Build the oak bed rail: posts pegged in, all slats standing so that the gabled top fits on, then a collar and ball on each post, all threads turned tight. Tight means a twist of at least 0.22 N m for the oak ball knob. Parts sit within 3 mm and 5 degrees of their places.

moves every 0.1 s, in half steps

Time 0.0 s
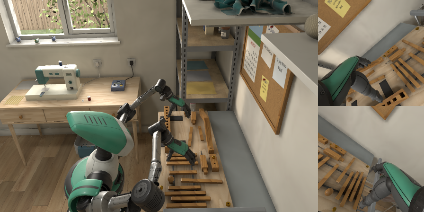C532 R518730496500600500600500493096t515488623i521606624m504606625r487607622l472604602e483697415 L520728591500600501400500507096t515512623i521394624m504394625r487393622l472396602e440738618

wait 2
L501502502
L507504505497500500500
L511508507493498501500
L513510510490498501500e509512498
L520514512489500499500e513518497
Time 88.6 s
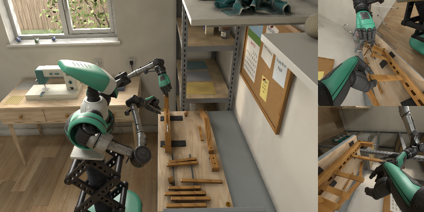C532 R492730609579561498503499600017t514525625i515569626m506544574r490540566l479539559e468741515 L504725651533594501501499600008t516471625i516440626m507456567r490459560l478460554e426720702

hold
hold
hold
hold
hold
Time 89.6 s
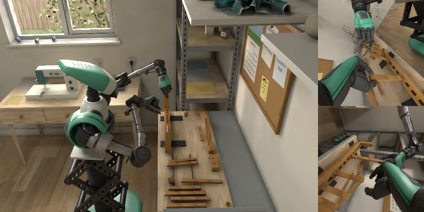C532 R492730609579561498503499600017t514525625i515569626m506544574r490540566l479539559e468741515 L504726651533594500503499600008t516471625i516440626m507456567r490459560l478460554e426721701

L496508501499502498500
L493510501
L502498499500500500500t500493498i501507498
Lr500499499
L504496499m500499499
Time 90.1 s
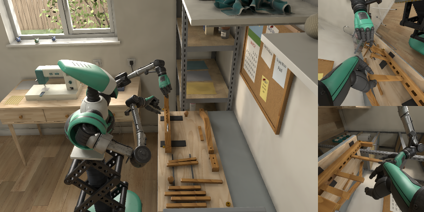C532 R492730609579561498503499600017t514525625i515569626m506544574r490540566l479539559e468741515 L504726651533594499504500600007t515471625i516440626m507456567r490458560l478460554e426721702

Ll501499499
hold
hold
L500496500t501495499i501505498
L500492500m500501501l500500501
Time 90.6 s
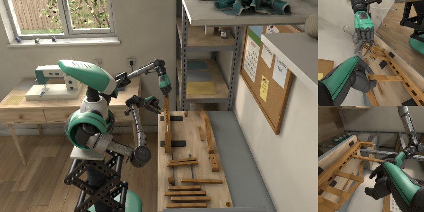C532 R492730609579561498503499600017t514525625i515569626m506544574r490540566l479539559e468741515 L504726651533594499504499600008t515471625i516440625m507455566r490458559l479459553e426721702

Lr500501501
L500496500
hold
hold
hold
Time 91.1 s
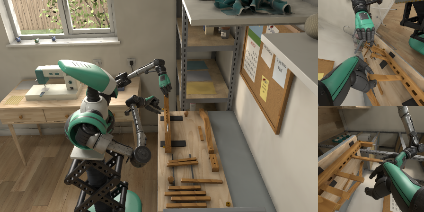C532 R492730609579561498503499600017t514525625i515569626m506544574r490540566l479539559e468741515 L504725651533594499504499600008t516471625i516440625m507456567r490459560l478459554e426721701

hold
L500502500500498500500
L500504500
L497506500502496499500
L497506500502496499500
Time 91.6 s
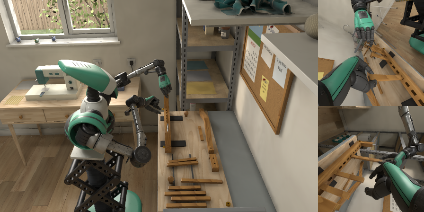C532 R492730609579561498503499600017t514525625i515569626m506544574r490540566l479539559e468741515 L504727652534594501502499600008t516471625i516440625m507456567r490459560l478459554e425720702

L497508500499496498500
L497510500
L496510501
L496508498500500497500
L496508498
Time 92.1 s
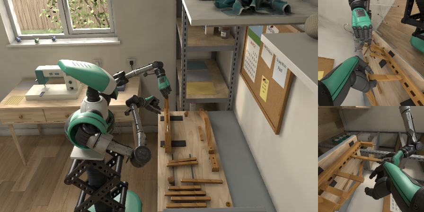C532 R492730609579561498503499600017t514525625i515569626m506544574r490540566l479539559e468741515 L504729651535594501500499600008t516471625i516440625m507456567r490459560l478459554e422719703

L496510498
L497510500
L498510501
L498510501
L500512500
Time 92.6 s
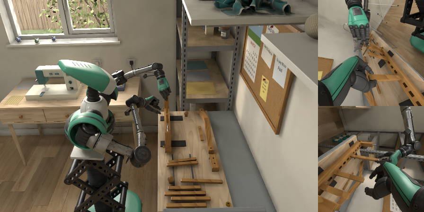C532 R492730609579561498503499600017t514525625i515569626m506544574r490540566l479539559e468741515 L503732651535594500500499600008t516471625i516440625m507456567r490459560l478459554e419718704

L500510500
L500512500
L500510500
L499510498
L499508498
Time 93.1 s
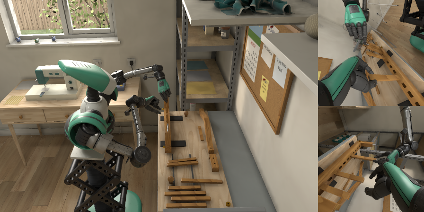C532 R492730609579561498503499600017t514525625i515569626m506544574r490540566l479539559e468741515 L503735651535594500500499600008t516471625i516440625m507456567r490459560l478459554e418718704

L500506500
L500504500502500499500
L500498500500500500500t501494499l501501500
Lt501493499
Ll501500500
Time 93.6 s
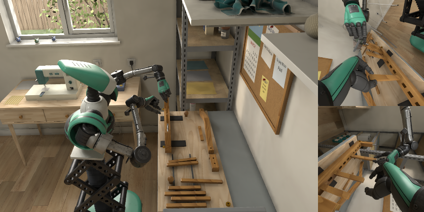C532 R492730609579561498503499600017t514525625i515569626m506544574r490540566l479539559e468741515 L503735651536593500500499600007t516471625i516440625m507456567r490459560l479460554e418718704

L500500500r500499499
Li500506499m500500499
hold
Lt501495499i501505499
L500500500t500498499i500502499m500500501
L500498500t500501500i500499500m500500501
Lt500501500i500498500
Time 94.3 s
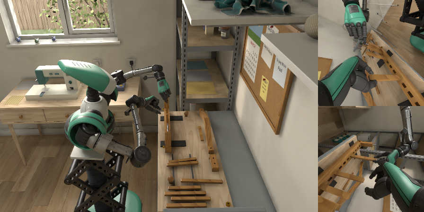C532 R492730609579561498503499600017t514525625i515569626m506544574r490540566l479539559e468741515 L503735651535593500500499600009t516472625i515439626m507456567r490458559l479459554e418718704

L497496500t500502500i500498500
L496490501t500503500i500498500
L496486501500498500500t500505500i500494500m500500501r500501501l500500501
L501484502497494503500t500507500i500490500m500500502r500502503l500500502
L508488501492490506500t500505500r500502503l500500503
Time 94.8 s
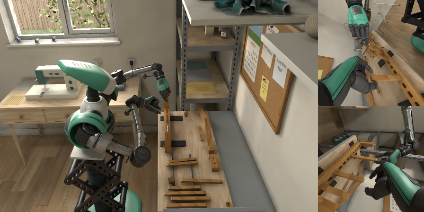C532 R492730609579561498503499600017t514525625i515569626m506544574r490540566l479539559e468741515 L503732652534594500497501600020t515478625i516430626m507456569r490460561l478460556e418717704

L524504503489482512500m499500502r500501503l500500502
L535518507485476516500m499500505r500500502l500500502
L542526509483474517500r500500502
L545530509483472517500m500500502r500500502
L546532508482470518500m500500501r500500502l500501501
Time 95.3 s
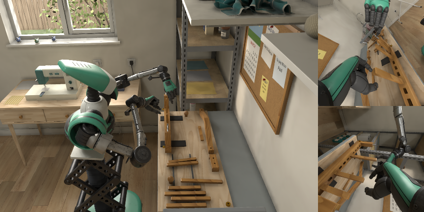C532 R492730609579561498503499600017t514525625i515569626m506544574r490540566l479539559e468741515 L512738653520598492474513596023t515480625i516427626m506457573r490460565l478460558e424724701

L546532508480470517500
L545532509482472516500
L545532509483472517500l501501501
L545532509483470517500
L545532509482470516500
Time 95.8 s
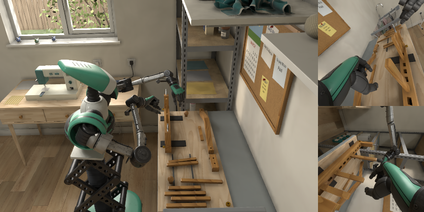C532 R492730609579561498503499600017t514525625i515569626m506544574r490540566l479539559e468741515 L524747655508597478446523581023t515480625i516427626m506457574r490460566l479461560e431730697

L542532509485474516500
L536528509486478515500
L526518506489482509500
L517512504492488506500
hold
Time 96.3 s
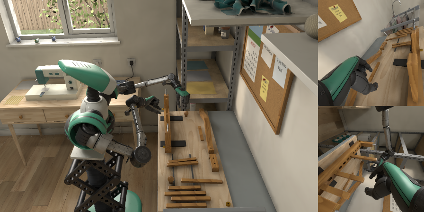C532 R492730609579561498503499600017t514525625i515569626m506544574r490540566l479539559e468741515 L532752657502595469432524569023t515480625i516427626m506457574r490460566l479461560e436734693

L502500499
hold
hold
hold
B500499500
B501491500
